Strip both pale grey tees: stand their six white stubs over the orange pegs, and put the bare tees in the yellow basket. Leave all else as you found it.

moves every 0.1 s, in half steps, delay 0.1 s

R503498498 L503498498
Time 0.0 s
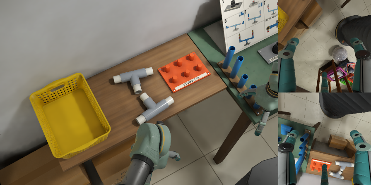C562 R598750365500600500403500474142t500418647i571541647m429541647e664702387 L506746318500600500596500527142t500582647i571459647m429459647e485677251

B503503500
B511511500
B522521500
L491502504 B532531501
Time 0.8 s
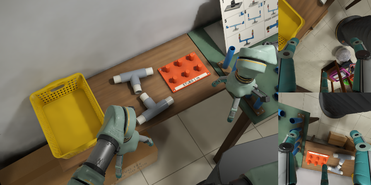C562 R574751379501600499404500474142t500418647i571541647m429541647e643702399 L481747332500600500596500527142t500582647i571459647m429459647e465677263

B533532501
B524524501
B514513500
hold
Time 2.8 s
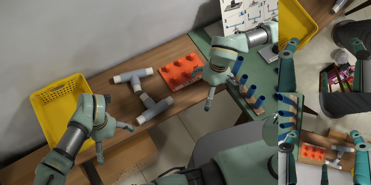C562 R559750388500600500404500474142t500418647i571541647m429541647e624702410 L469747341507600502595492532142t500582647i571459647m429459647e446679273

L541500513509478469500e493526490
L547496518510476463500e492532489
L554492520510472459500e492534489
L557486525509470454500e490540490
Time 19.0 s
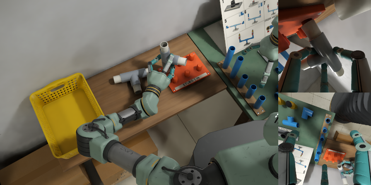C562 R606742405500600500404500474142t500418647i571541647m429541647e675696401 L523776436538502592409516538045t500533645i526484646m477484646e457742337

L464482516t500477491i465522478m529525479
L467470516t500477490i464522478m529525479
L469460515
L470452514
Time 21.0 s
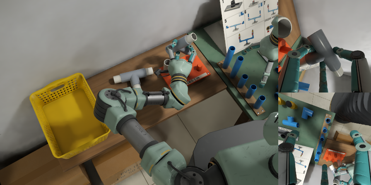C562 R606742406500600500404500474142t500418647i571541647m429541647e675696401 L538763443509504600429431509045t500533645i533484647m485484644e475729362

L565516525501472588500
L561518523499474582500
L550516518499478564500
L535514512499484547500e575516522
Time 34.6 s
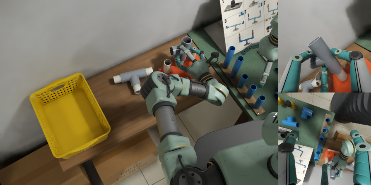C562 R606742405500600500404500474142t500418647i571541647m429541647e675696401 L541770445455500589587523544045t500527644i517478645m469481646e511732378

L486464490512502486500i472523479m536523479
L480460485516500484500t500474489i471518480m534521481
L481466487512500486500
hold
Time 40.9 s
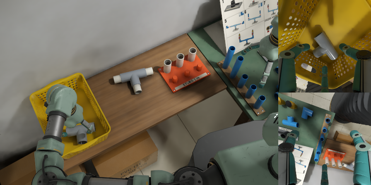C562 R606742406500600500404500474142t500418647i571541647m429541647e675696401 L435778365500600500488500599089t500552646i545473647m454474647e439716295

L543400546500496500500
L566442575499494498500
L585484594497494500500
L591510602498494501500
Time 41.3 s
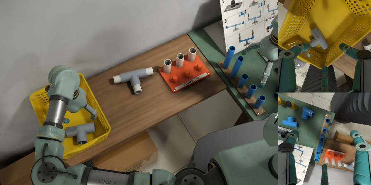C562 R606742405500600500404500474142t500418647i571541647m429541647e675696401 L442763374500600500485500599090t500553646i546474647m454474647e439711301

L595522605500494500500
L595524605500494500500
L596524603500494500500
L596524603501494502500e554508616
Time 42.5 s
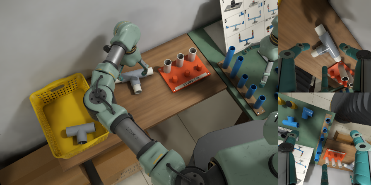C562 R606742406500600500404500474142t500418647i571541647m429541647e675696401 L486780426500600499475501597090t500553646i546474647m454474647e467718357

L504524502
L502508499502500499500
hold
hold
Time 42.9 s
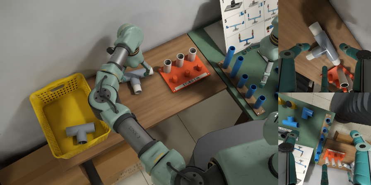C562 R606742406500600500404500474142t500418647i571541647m429541647e675696401 L488785427500600499475501597090t500553646i546474647m454474647e470721359

hold
hold
hold
L498498494
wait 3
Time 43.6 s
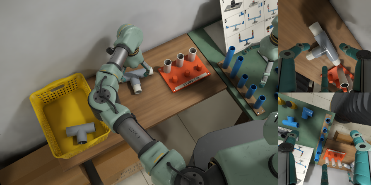C562 R606742406500600500404500474142t500418647i571541647m429541647e675696401 L488785427500600499475501597090t500553646i546474647m454474647e470722359

L500514497t500496500i497502500m503501500
L500532497500498500500t500495500i496502500m504502500
L502548496t500495500i495502500m504502500
L502550496t500495500i496502500m504502500
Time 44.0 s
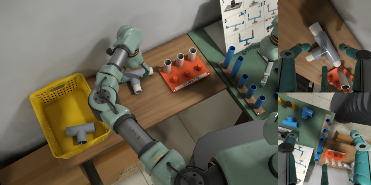C562 R606742406500600500404500474142t500418647i571541647m429541647e675696401 L487787427500600499474501597085t500550646i544475647m456475647e470723359

L500540497t500495500i496502500m504502500
L500528497t500497500i496503500m505502500
Lt500488498i484509497m516509497
Lt500497500i496502500m504502500
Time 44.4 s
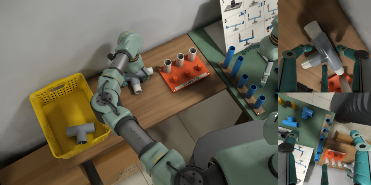C562 R606742406500600500404500474142t500418647i571541647m429541647e675696401 L488794427500600499474501596076t500545647i540477647m460477647e471728359

Lt500502500i502499500m498499500
Lt500506501
hold
hold
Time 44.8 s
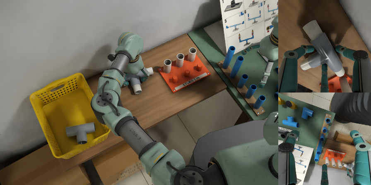C562 R606742406500600500404500474142t500418647i571541647m429541647e675696401 L488796427500600499474501596068t500543646i536479646m464479646e471728359

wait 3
Lt500495500i496502500m504503500
hold
Lt500495500
Lt500495500i496502500m504502500
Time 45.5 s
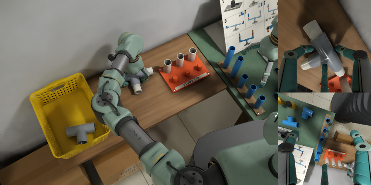C562 R606742406500600500404500474142t500418647i571541647m429541647e675696401 L488796427500600499474501596066t500541647i535479646m465480646e471728359

Lt500495500i496502500m504502500
Lt500495500i496502500m504502500
Lt500501500i496502500m504502500
Li496502500m504502500
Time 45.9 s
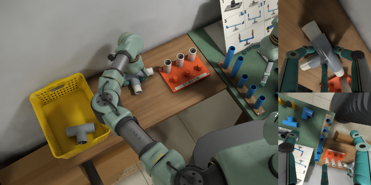C562 R606742406500600500404500474142t500418647i571541647m429541647e675696401 L488796427500600499474501596057t500536647i532481646m468482646e471728359

Li496503500m504503500
Lm504503500
Li497503500m504503500
Li496503500m504503500
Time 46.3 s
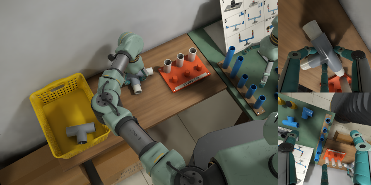C562 R606742406500600500404500474142t500418647i571541647m429541647e675696401 L488796427500600499474501596052t500538647i527484646m472484647e471728359

Lt500498500i499500500m501501500
Lt500487497i487507495m514508494
Lt500476491i474515486m527516485
Lt500469487i466520478m535520477
L503488498503502500500i467519479m534520478
L506470498507506503500m533520479
L519438499516518506500t500472489
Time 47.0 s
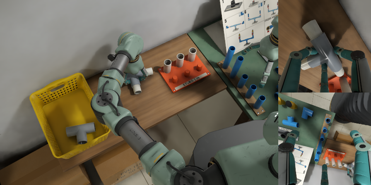C562 R606742406500600500404500474142t500418647i571541647m429541647e675696401 L488796427500600499474501596045t500535646i524486646m476485646e471728359

L536406499528532512500e469456481
L559394500537546520500e472454481
L576402500544558530500e482464488
L590420502547564538500e497482500
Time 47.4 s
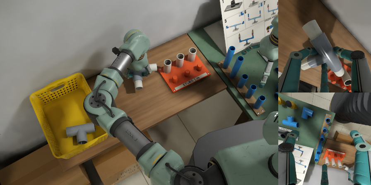C562 R606742406500600500404500474142t500418647i571541647m429541647e675696401 L491785428496599511486489598045t500535646i524485646m476485646e466722355

L594430504549566541500e505490507
L597436505550564543500
L598440503550564546500
L601448504549560548500
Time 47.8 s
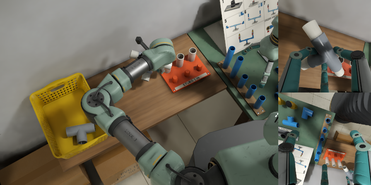C562 R606742406500600500404500474142t500418647i571541647m429541647e675696401 L508770430483587545533462586045t500534646i524485646m476485646e466719355

L602454505551556554500
L605468506552548559500
L608478506553540563500
L609488508555534566500
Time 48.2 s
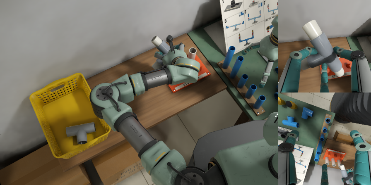C562 R606742406500600500404500474142t500418647i571541647m429541647e675696401 L525762432480563575572457555045t500534646i524485646m475485646e472721361

L609492508556530568500
L606504508554526569500
L601518507552522566500
L584534504543518553500
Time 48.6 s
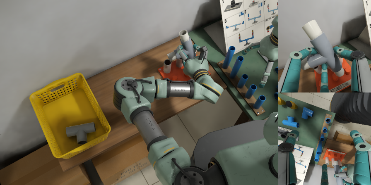C562 R606742406500600500404500474142t500418647i571541647m429541647e675696401 L544760435477526594593478529045t500534646i524485645m475485646e489729371

L558540502530512538500
L532536499517506520500
L513520498507502510500
L502506496
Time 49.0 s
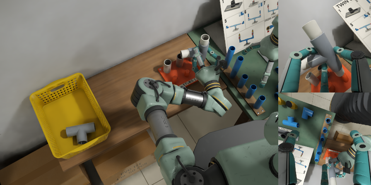C562 R606742406500600500404500474142t500418647i571541647m429541647e674696401 L556765436481502598598498519045t500534646i524485645m475485646e503737374

hold
hold
hold
hold
L497498500
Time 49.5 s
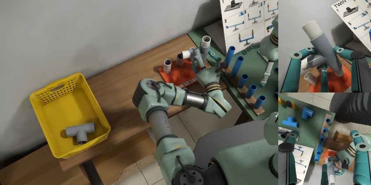C562 R606742406500600500404500474142t500418647i571541647m429541647e674696401 L557767436482500598598501518045t500534646i524485645m475485646e503738374

hold
L496498498
hold
L498496497
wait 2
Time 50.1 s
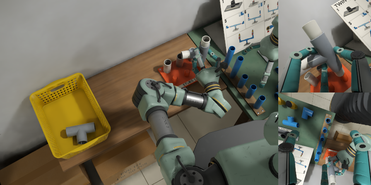C562 R606742406500600500404500474142t500418647i571541647m429541647e675696401 L556767436482500598598501518045t500534646i524485645m475485646e503738374

L499504496
L501514494500500497500
L501528494
L502538496500500500500
L507542500495500513500
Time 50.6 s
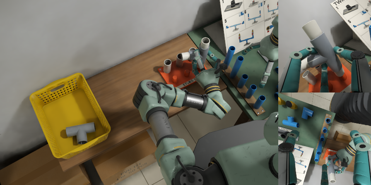C562 R606742406500600500404500474142t500418647i571541647m429541647e675696401 L556769436482500598598500518045t500534646i524485645m475485646e504740374

L517538503491500526500
L526524506490500534500
L532510507490500534500
L535496507491500526500
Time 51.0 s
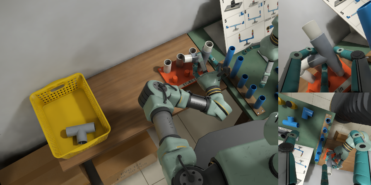C562 R606742406500600500404500474142t500418647i571541647m429541647e675696401 L559776437481501598597515518045t500534646i524485645m475485646e508742374

L533488506494502519500
L532480507t500476490i471525480
L529468506
L528458505t500478490i472526480
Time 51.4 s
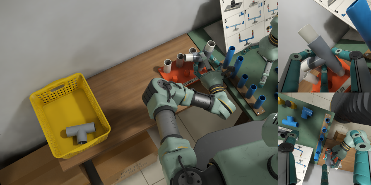C562 R605742405500600500404500473142t500418647i571541647m429541647e674696401 L561776437480504598595526518046t500529645i520478645m471482646e513740376

L527448503
L516446501505504494500
L506444498509504489500i479526482m544523476
L500444497510502486500
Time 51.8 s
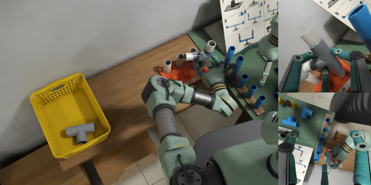C562 R605742406500600499404500473142t500418647i571541647m429541647e674696401 L562773438480506598595525518046t500529644i512479643m463483647e512738376

L495450496510502486500
L487456495510502483500m543523477
L480458492510502476500t500476489i477521482m540522478
L473466493509506461500t500474489i474518482m537522479e458482493
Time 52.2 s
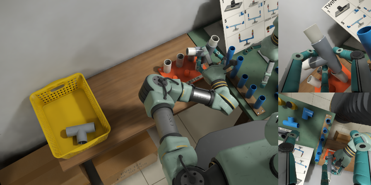C562 R607742405500600500404500474142t500418647i571541647m429541647e675696400 L562765437482503598597515517045t500533645i517484644m469483647e509735376

L472480488507512448500
L471492487507520434500
L470498485506524422500t500473488i474517482m537522479
L467500484504528416500
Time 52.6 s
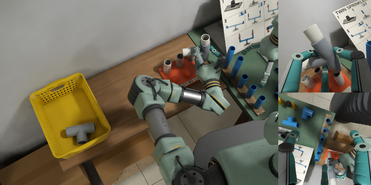C562 R606742406500600500404500474142t500418647i571541647m429541647e674696401 L557762436490503599598483510045t500533645i517484644m468484647e500733374

L467502484502528413500
L464504484496528412500
L463508482492528410500i474517482m537523479e416490452
L460512482488530411500
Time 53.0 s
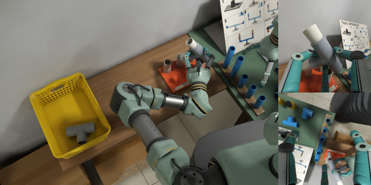C562 R606742406500600500404500474142t500418647i571541647m429541647e675696401 L552763434509503600576436496045t500533645i516484644m468484647e485732367

L461514484484530413500
L461516484482528417500
L464518484483526421500i474516482m537524479
L471520487485522437500
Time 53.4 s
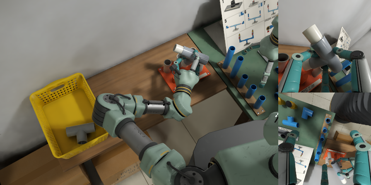C562 R606742406500600500404500474142t500418647i571541647m429541647e675696401 L546766431527503596533406493045t500532645i516483644m468484647e471732357

L480516490487518455500
L488510494493510476500
L498502497496504488500
hold
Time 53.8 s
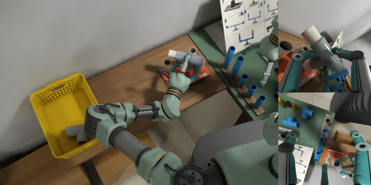C562 R606742406500600500404500474142t500418647i571541647m429541647e675696401 L542769429537501593507400498045t500532645i515482643m467485647e464735350

hold
hold
hold
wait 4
L503498498492500503500
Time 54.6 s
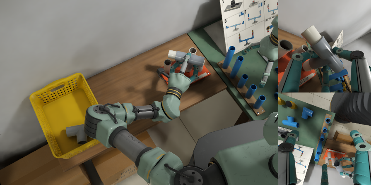C562 R606742406500600500404500474142t500418647i571541647m429541647e675696401 L543769429537501593506400499045t500532645i515482643m467485647e464735349

L504502499486500505500e503472515
L503508500
L502514499t501474488i475516483m538524478
L499524498
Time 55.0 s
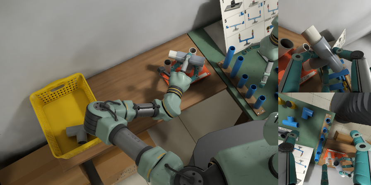C562 R606742406500600500404500474142t500418647i571541647m429541647e675696401 L543770430537507593508400504045t500532645i515482643m467485647e464732351

L502532496498500501500
L514540492502500506500t501474489
L530540486507500513500
L540528481510500520500
